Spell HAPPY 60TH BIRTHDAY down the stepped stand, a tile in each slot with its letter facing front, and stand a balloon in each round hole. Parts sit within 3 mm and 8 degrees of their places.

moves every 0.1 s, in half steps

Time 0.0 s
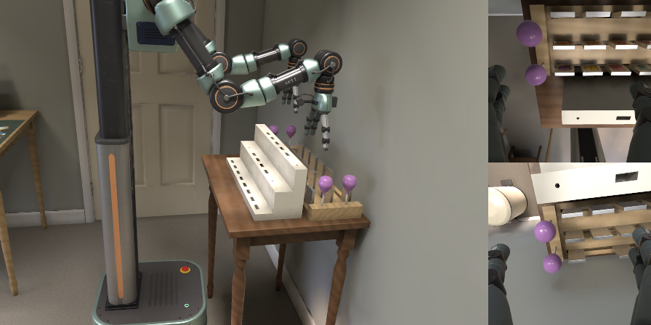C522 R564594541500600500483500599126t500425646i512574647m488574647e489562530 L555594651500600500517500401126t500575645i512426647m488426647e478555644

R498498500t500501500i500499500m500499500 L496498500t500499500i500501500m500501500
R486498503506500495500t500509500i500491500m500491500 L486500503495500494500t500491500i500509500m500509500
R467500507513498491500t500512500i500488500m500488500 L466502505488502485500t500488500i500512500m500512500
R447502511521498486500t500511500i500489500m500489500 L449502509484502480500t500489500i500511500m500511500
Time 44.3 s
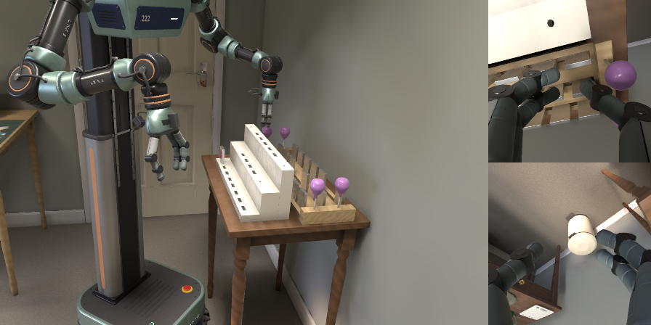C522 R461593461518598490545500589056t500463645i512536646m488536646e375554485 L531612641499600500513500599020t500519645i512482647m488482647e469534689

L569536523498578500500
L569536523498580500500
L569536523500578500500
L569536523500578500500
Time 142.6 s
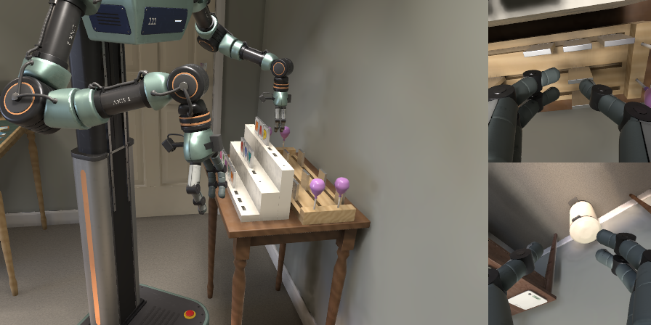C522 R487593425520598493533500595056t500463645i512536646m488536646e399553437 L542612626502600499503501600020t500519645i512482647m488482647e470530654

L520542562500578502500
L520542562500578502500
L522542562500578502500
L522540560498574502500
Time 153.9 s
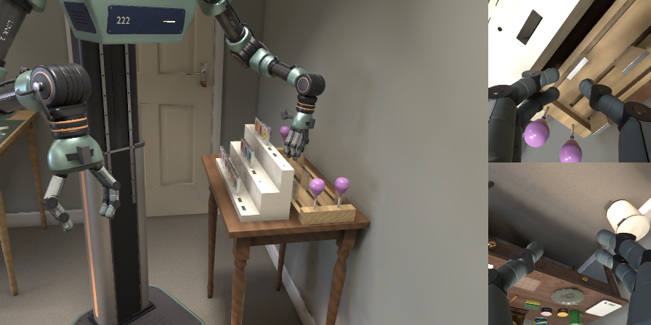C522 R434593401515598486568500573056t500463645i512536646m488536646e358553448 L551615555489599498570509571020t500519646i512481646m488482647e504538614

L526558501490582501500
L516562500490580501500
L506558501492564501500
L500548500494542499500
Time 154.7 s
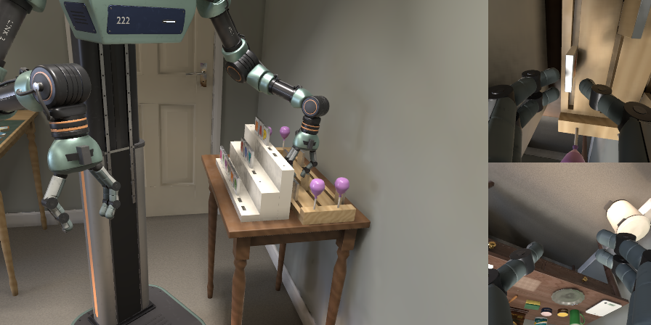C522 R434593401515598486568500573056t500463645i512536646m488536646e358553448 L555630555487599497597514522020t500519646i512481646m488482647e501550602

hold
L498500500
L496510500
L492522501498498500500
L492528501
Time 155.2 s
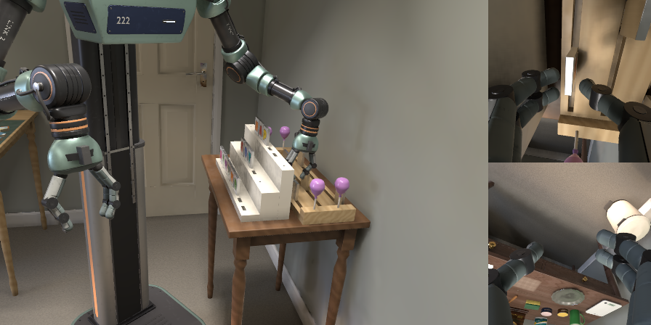C522 R434593401515598486568500573056t500463645i512536646m488536646e358553448 L554633555487599497597514522020t500519646i512481646m488482647e500550601

L494526501t500495500i500504500m500504500
L496522498m500505500
L498518500500500500500t500495500i500504500m500505500
L498510500t500495500i500504500m500505500
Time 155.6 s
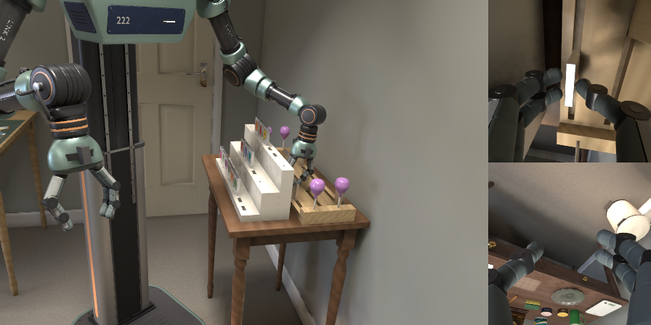C522 R434593401515598486568500573056t500463645i512536646m488536646e358553448 L553638555486599497596514523012t500514646i512485646m488486647e499553598

L500502500t500495500i500504500m500505500
Lt500495500i500504500m500505500
Lt500498499i500501500m500502499
Lt500495498i500503499m500504498
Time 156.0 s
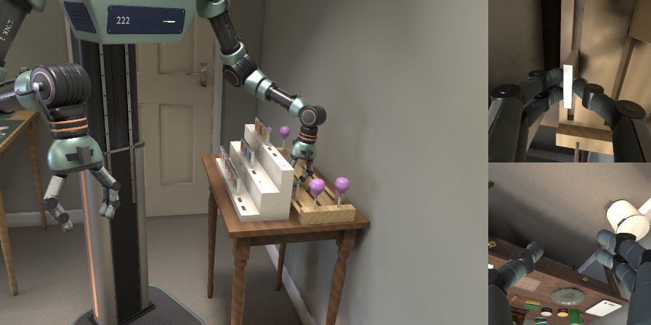C522 R434593401515598486568500573056t500463645i512536646m488536646e358553448 L553639554487599497596514522007t500512646i512487647m488488648e499553598

L498496502t500491495i500506497m500507496
L498478502t500488494i500508496m500509496
L498456502500494500500t500489495
L498428502500468500500m500509497
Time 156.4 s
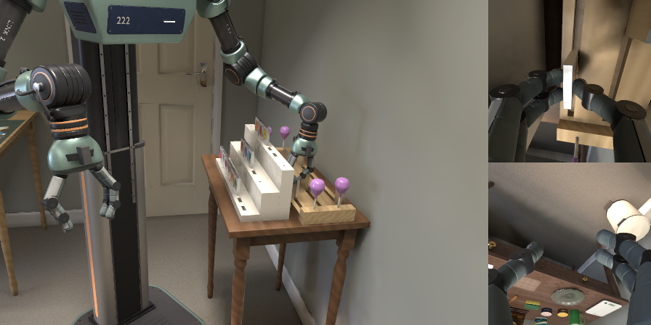C522 R435593401515598486568500573056t500463645i512536646m488536646e358553448 L554634554487599496596514524005t500511645i512488646m488489646e500551601

L498408504500440500500i500507498
L498400502500426500500
L498402502498420500500
L498408496498422500500
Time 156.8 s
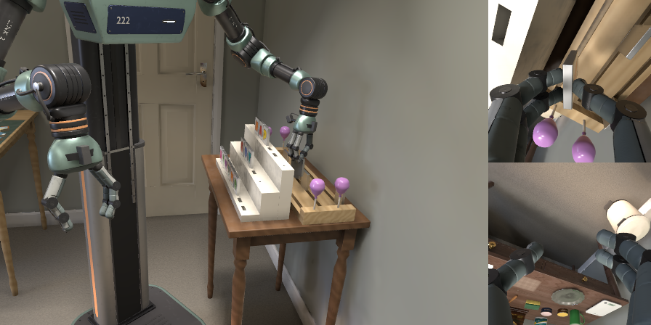C522 R434593402515598486568500573056t500463645i512536646m488536646e358553448 L554614555491599491572513568005t500511645i512488646m488489647e506535617

L497410490500426502500
L493418475500426502500
L487430453498424500500
L478446438498424500500
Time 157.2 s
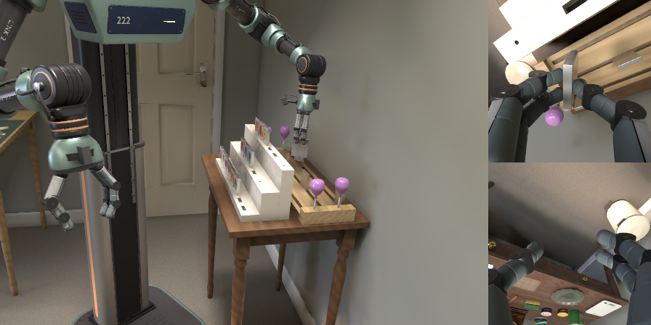C522 R435593401515598486568500573056t500463645i512536646m488536646e358554448 L553597549497599487526513596005t500511645i512488646m488489647e516516623

L463462433500424500500
L442478440500422500500
L421490454500420500500
L410500469500420500500
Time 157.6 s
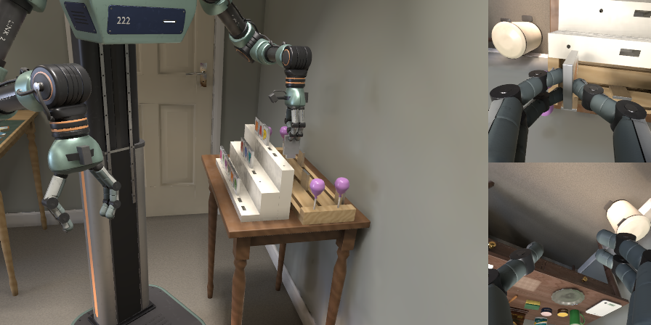C522 R435593401515598486568500573056t500463645i512536646m488536646e358553448 L541592536505599488468513594005t500511645i512488646m488489647e505536616

L410512483500422500500
L411522493500424500500
L414536505500422502500
L413550517500416502500
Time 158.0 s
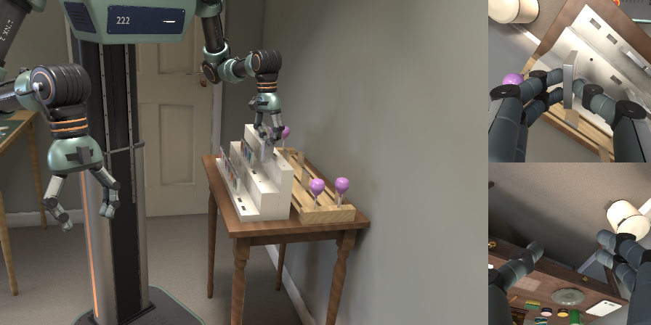C522 R434593401515598486568500573056t500463645i512536646m488536646e358554448 L522597534510599492422513561005t500511645i512488646m488489647e476554606

L418562522502412500500
L428566523502414500500
L444580524502416500500
L468590521500422500500
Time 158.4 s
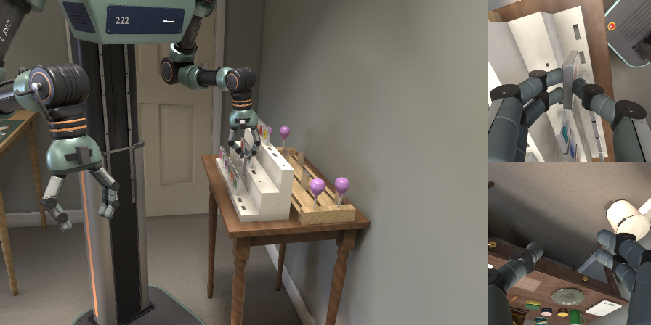C522 R434593401515598486568500573056t500463645i512536646m488536646e358554448 L507612539512599501401512500005t500511645i512488646m488489647e443555594

L488586517500450500500
L500572516500482500500
L501554512
L499534508
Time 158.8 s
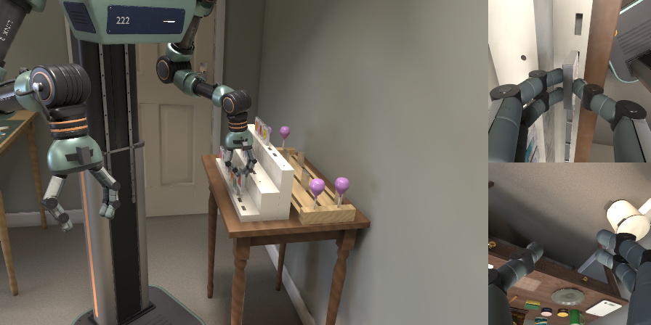C522 R434593401515598486568500573056t500463645i512536646m488536646e358554448 L505627542512599504403512478005t500511645i512488646m488489647e442555594

L498516502i500508497
hold
hold
L500498502
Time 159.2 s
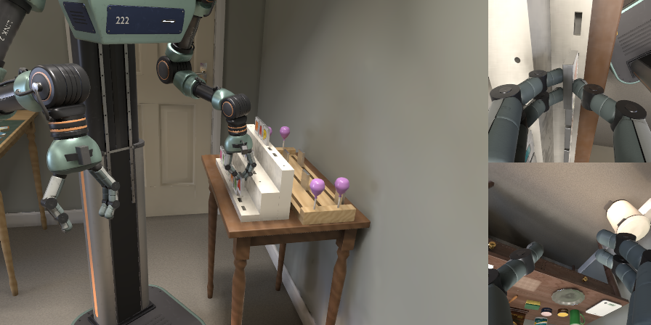C522 R434593401515598486568500573056t500463645i512536646m488536646e358554448 L505630542512599503403512478005t500511645i512488646m488489647e442555594

hold
hold
hold
L500500504
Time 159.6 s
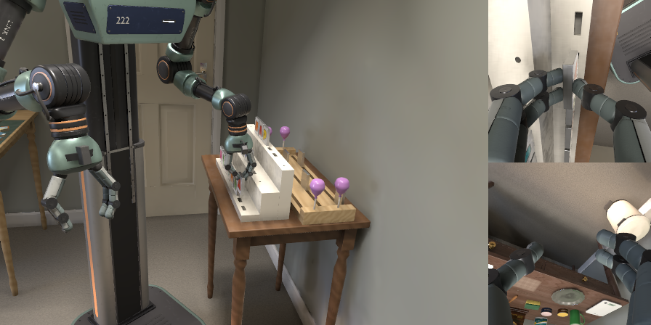C522 R434593401515598486568500573056t500463645i512536646m488536646e358554448 L505630542512599503403512478005t500511645i512488646m488489647e442555594

hold
hold
hold
L498506498502504498500
L498514496502508496500
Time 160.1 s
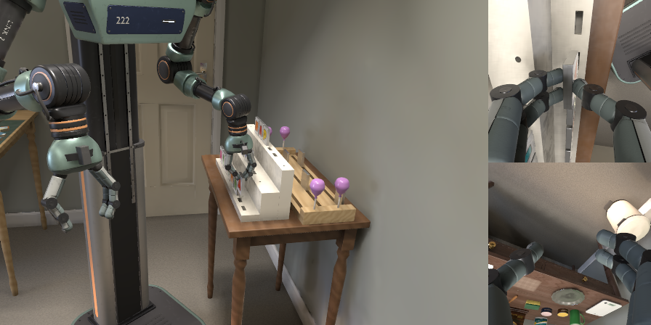C522 R434593401515598486568500573056t500463645i512536646m488536646e358554448 L505631543512599503403512479005t500511645i512488646m488489647e442555593

L498514498
L500512500
L500510502
L500510502500500500500
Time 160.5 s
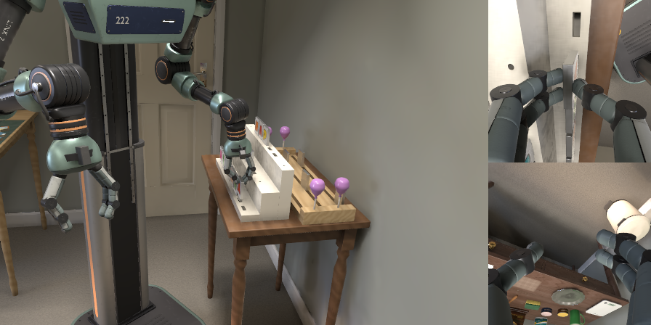C522 R434593401515598486568500573056t500463645i512536646m488536646e358554448 L505634542514599504403514482005t500511645i512488646m488489647e441555592

L500510502
L500508500
L500504500
hold
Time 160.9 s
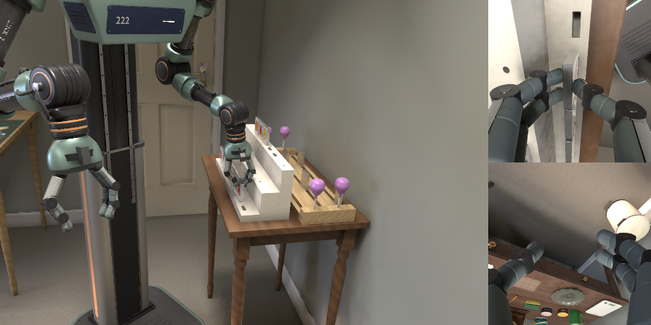C522 R434593401515598486568500573056t500463645i512536646m488536646e358554448 L505636542514599504403514482005t500511645i512488646m488489647e441556592

hold
L498508502t500493497i500506497m500507497
L498514502t500497499i500502499m500502499
Lt500501500i500499500m500499500
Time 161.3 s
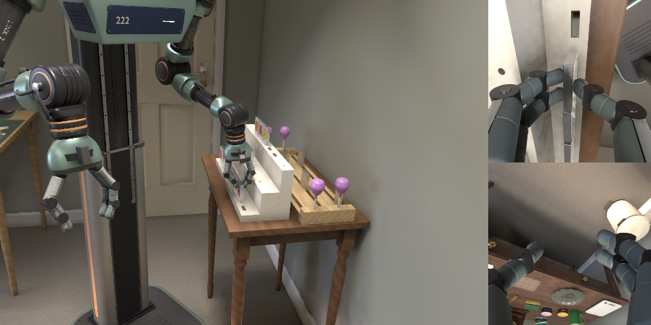C522 R434593401515598486568500573056t500463645i512536646m488536646e358554448 L505638542514599504403514482006t500511645i512488646m488489647e442556591

Lt500502500i500498500m500498500
L500502502t500503500i500497500m500497500
L500498502t500503500i500496500m500497500
L500478500t500504500i500497500m500497500
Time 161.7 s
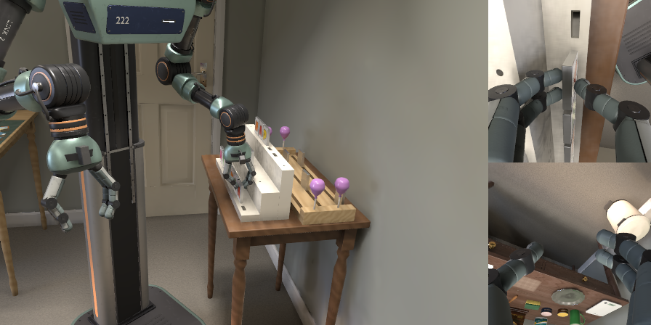C522 R434593401515598486568500573056t500463645i512536646m488536646e358554448 L505638542514599504403514482012t500514645i512484646m488485647e442556591

L500456502500506500500t500505500i500498500m500496500
L507432507504532504500
L517416512509564507500
L538420522509584507500
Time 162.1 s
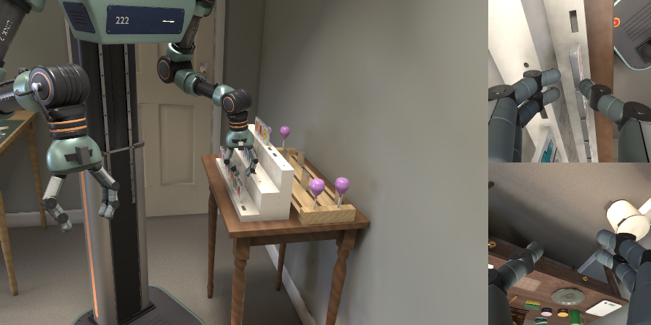C522 R434594401515598486568500573056t500463645i512536646m488536646e358554448 L507624543512599504401512507019t500519646i512482646m488482647e444555596

L556434533509592509500
L562446538509590509500
L564456538507584507500
L564466536505580508500
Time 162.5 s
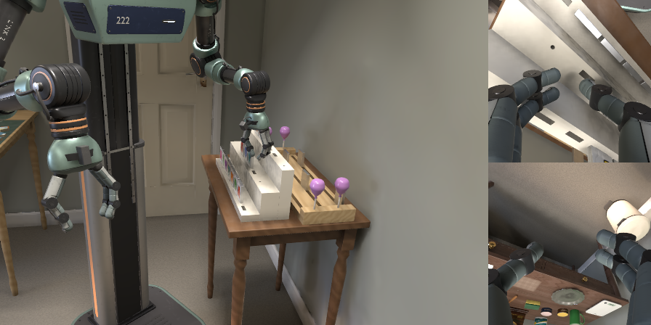C522 R434593401515598486568500573056t500463645i512536646m488536646e358554448 L517613549509600503421505561020t500519646i512482646m488482647e472548616

L564470536505582508500
L564476538505582506500
L573490543503588506500
L579504546503594508500
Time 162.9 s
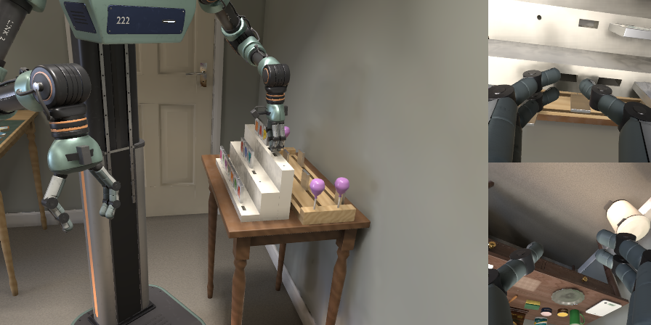C522 R434593401515598486568500573056t500463645i512536646m488536646e358553448 L534608558505600502480500598020t500519646i512482646m488482647e502525627

L575516545503592508500
L564524538501582506500
L558530536498578504500
L554530533498576502500
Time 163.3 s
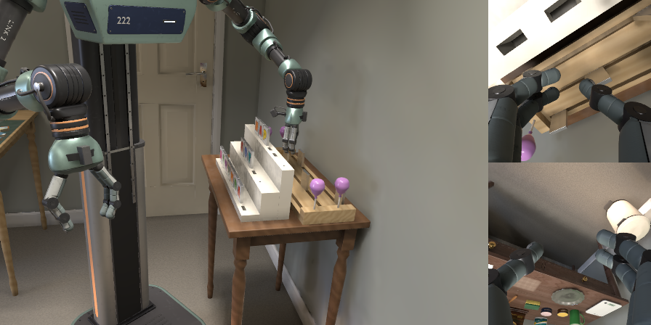C522 R435593401515598486568500573056t500463645i512536646m488536646e358553448 L549613567501600500542499591020t500519646i512482646m488482647e509519626

L554532533500576502500
L553536531500576502500
L549540529498576504500
L545544528498574502500
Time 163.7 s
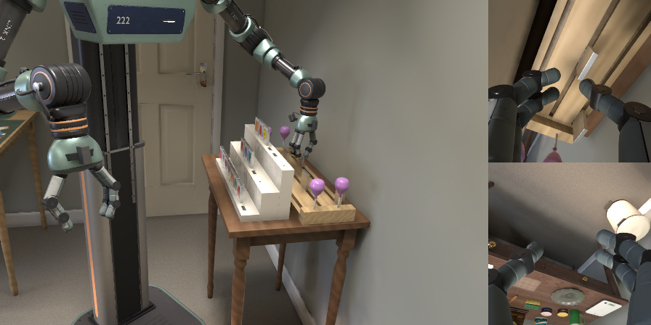C522 R434593401515598486568500573056t500463645i512536646m488536646e358554448 L561621573498600500584502554020t500519646i512482646m488482647e507529621

L532548521498560500500
L517548512498544500500
L505528506500524500500
L498506502
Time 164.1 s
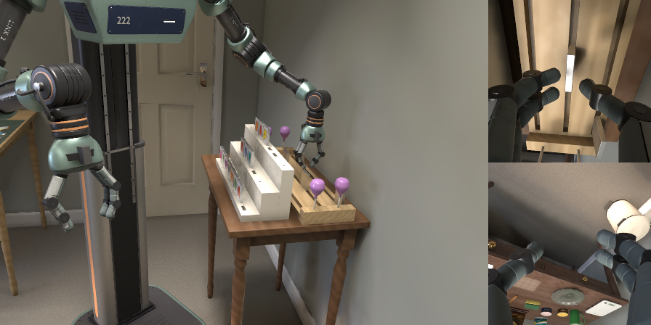C522 R435593401515598486568500573056t500463645i512536646m488536646e358553448 L566630576496600499597504524020t500519646i512482646m488482647e506538613

hold
hold
hold
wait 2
L498498498
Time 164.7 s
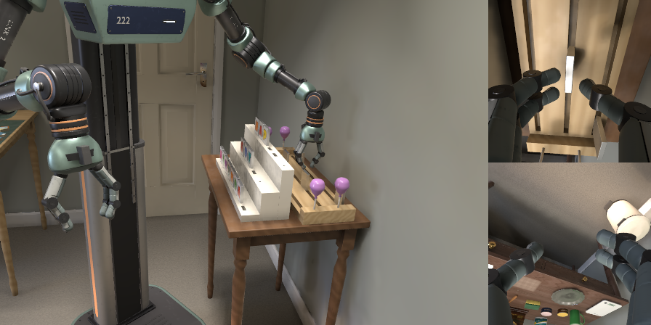C522 R434593401515598486568500573056t500463645i512536646m488536646e358553448 L566630576496600499597504523020t500519646i512482646m488482647e506538614

hold
hold
hold
L496518502
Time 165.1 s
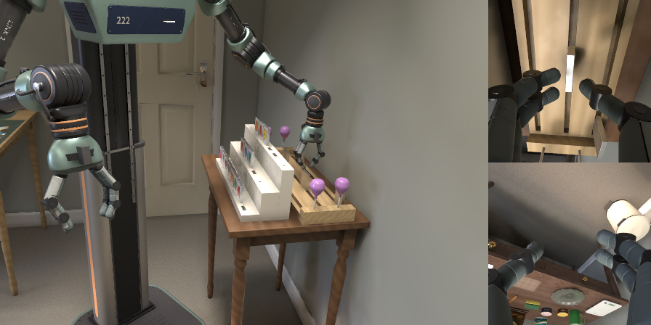C522 R434593401515598486568500573056t500463645i512536646m488536646e358553448 L566630576496600499597504523020t500519646i512482646m488482647e506538613

L496536502500498500500t500496500i500503501m500504500
L496538500t500495500i500504501m500505500
L498530500t500495500i500505500m500505500
L498518500t500495500i500506500m500505500
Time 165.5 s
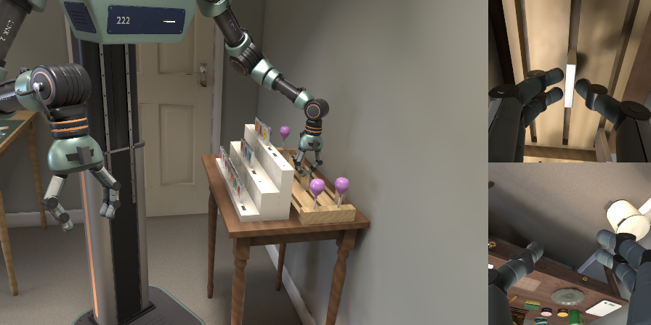C522 R435593401515598486568500573056t500463645i512536646m488536646e358554448 L566638576496600499597504524012t500515646i512486647m488486647e504544608

Lt500495500i500506500m500505500
L498498500t500495500i500506500m500505500
Lt500498499i500502499m500502499
Lt500494496i500505497m500505497
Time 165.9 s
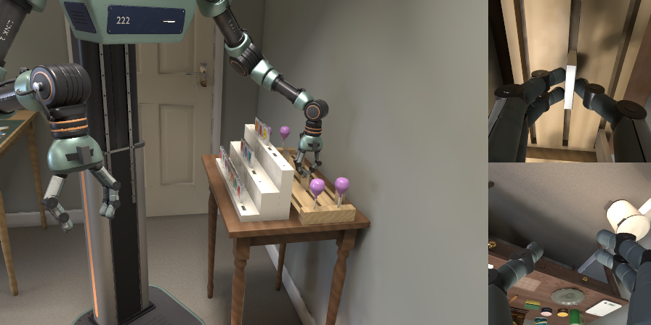C522 R434593401515598486568500573056t500463645i512536646m488536646e358553448 L565639576496600499597504524007t500513646i512489647m488488647e504544608

L498496500t500490495i500508496m500507496
L500478500t500489495m500508497
L500454502500494498500
L498426502498468498500
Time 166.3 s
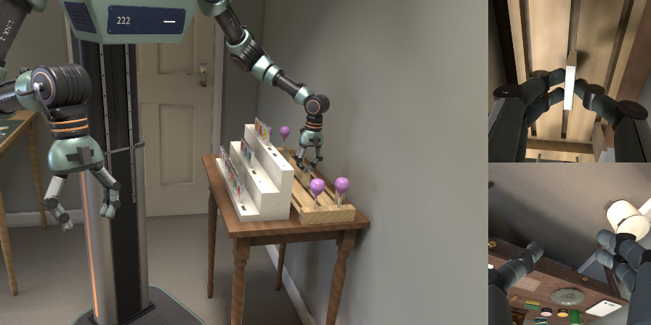C522 R435593401515598486568500573056t500463645i512536646m488536646e358553448 L566632576497600499596503529005t500512645i512489647m488489646e505541611

L496406500498442500500
L491404489498430502500
L484408478500426502500
L474422462500428502500
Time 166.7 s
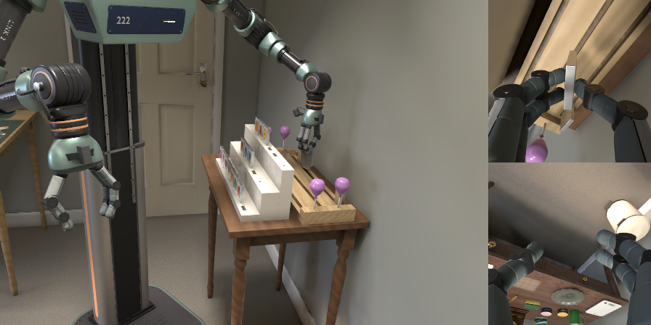C522 R434593402515598486568500573056t500463645i512536646m488536646e358554448 L564615574498600498574503567005t500512645i512489647m488489646e512522623

L464430447498426502500
L458438440498424502500
L453446434498422500500
L449450429498420500500
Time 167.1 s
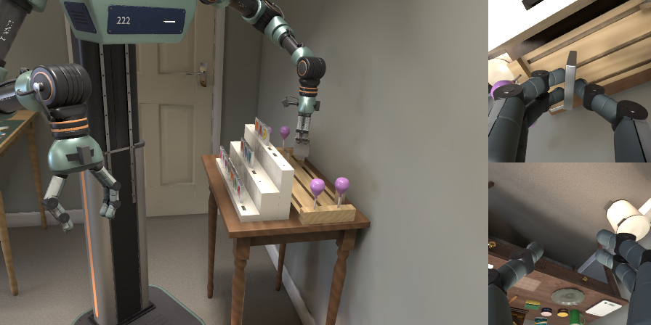C522 R435593401515598486568500573056t500463645i512536646m488536646e358554448 L555600559500600496519504598005t500512645i512489647m488489646e519508625

L444452427498418500500
L441460430500418500500
L431474431500418500500
L425488437498422500500
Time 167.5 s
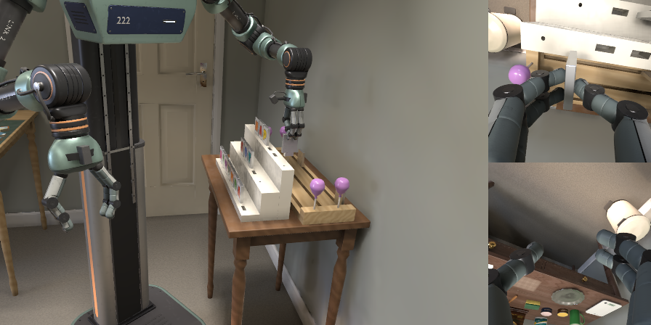C522 R434593402515598486568500573056t500463645i512536646m488536646e358553448 L541594544502600496461505592005t500512645i512489647m488489647e510527621

L426498447498428500500
L431506455500434500500
L434516460500438500500
L432528463500436500500
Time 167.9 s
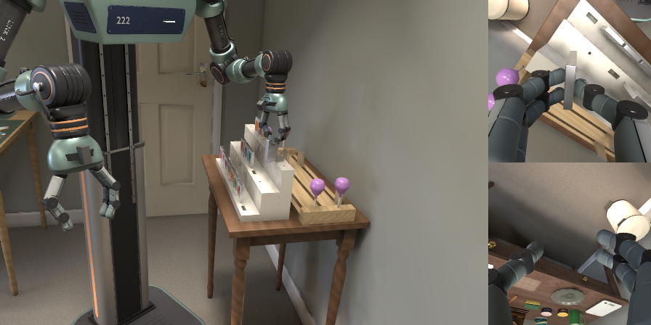C522 R434593401515598486568500573056t500463645i512536646m488536646e358554448 L527596534504600497421505561005t500512645i512489647m488489647e487553605

L434538468500436500500
L435548470500432500500
L433560471500424500500
L441576478500420500500
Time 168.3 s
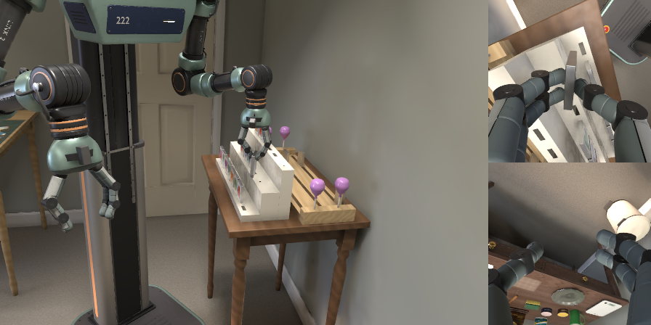C522 R434593401515598486568500573056t500463645i512536646m488536646e358554448 L513608527504600499401505511005t500512645i512489647m488489647e457562584

L455590491502420498500
L476588502500442498500
L491580509498472500500
L501560512
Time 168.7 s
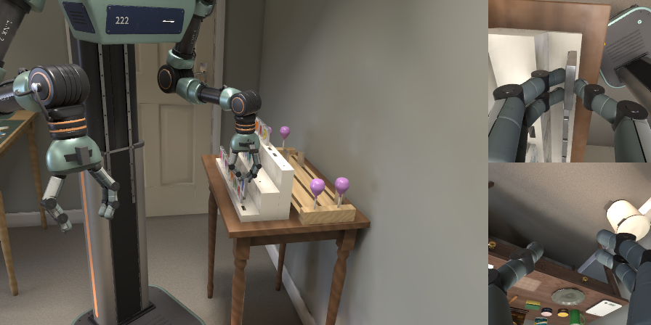C522 R434594401515598486568500573056t500463645i512536646m488536646e358554448 L508625527505600501403505477005t500512645i512489647m488489647e446561579

L501540510
L501520506
L498508502
hold
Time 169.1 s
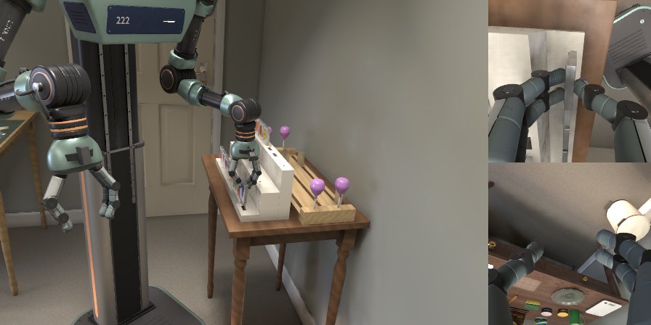C522 R434593401515598486568500573056t500463645i512536646m488536646e358554448 L508631528505600501403505477005t500512645i512489647m488489647e447561581

hold
hold
hold
L500498504
L500498504
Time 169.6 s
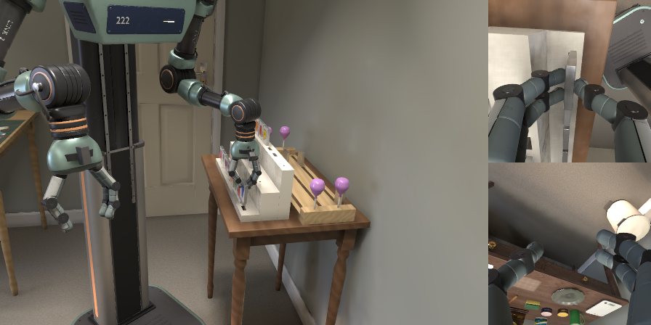C522 R434593401515598486568500573056t500463645i512536646m488536646e358554448 L508631528505600501403505478005t500512645i512489647m488489647e447561581

hold
hold
L500510502502498498500
L502518502502496496500
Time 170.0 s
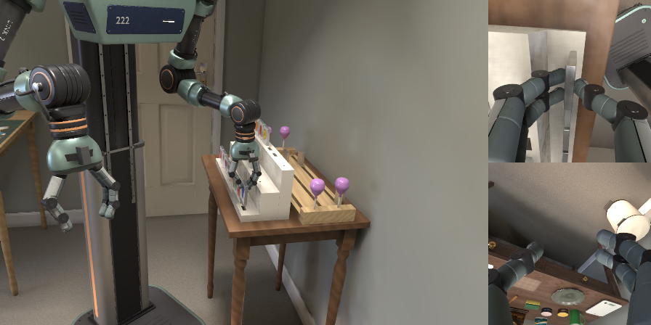C522 R434593401515598486568500573056t500463645i512536646m488536646e358554448 L508632529505600501403506477005t500512645i512489647m488489647e447561581

L500516500
L500512500
L500510502
L500510502
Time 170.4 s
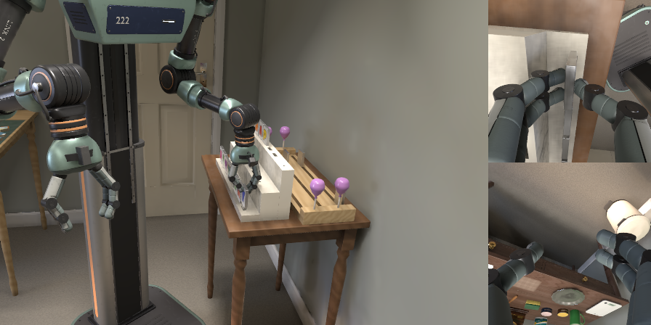C522 R434594401515598486568500573056t500463645i512536646m488536646e358554448 L509635528507600502403507476005t500512645i512489647m488489647e447561580

L498510502
L498508502
L500504502
hold
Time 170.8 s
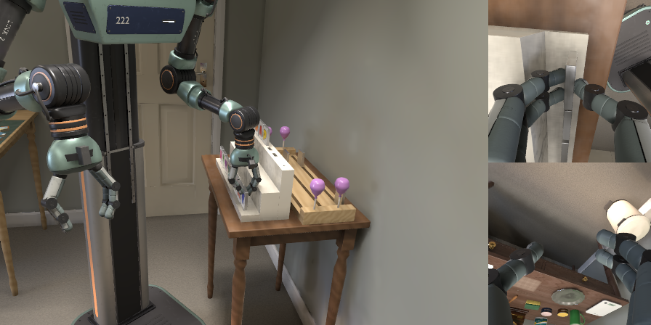C522 R434594401515598486568500573056t500463645i512536646m488536646e358554448 L509637528507600502403507476005t500512645i512489647m488489647e447561580

hold
hold
L498506502t500495498i500504498m500504498
L498510502t500501500i500501500m500501500
L498508502t500502500i500499500m500498500
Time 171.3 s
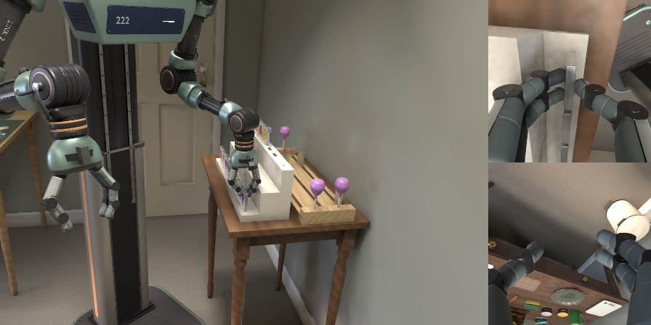C522 R434593401515598486568500573056t500463645i512536646m488536646e358554448 L509638528507600502403507476007t500513645i512489647m488488647e448561580

Lt500503500i500497500m500497500
L498500502t500503500i500496500m500496500
L498496500i500496500
L498480500t500502500i500497500
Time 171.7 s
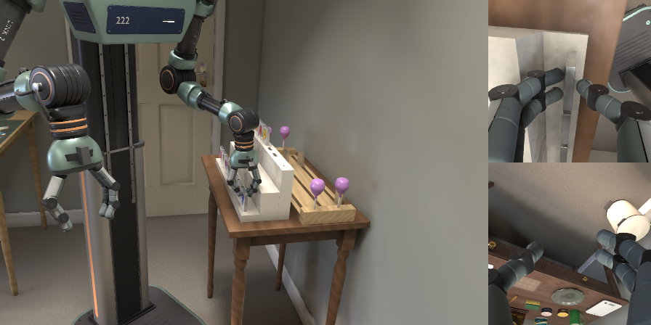C522 R434594401515598486568500573056t500463645i512536646m488536646e358554448 L508638528507600502403507476013t500516645i512485647m488485647e447561579

L500460502500504500500t500503500i500496500m500497500
L504436504502526500500m500497500
L515420505502552502500t500502500
L537418508504572504500
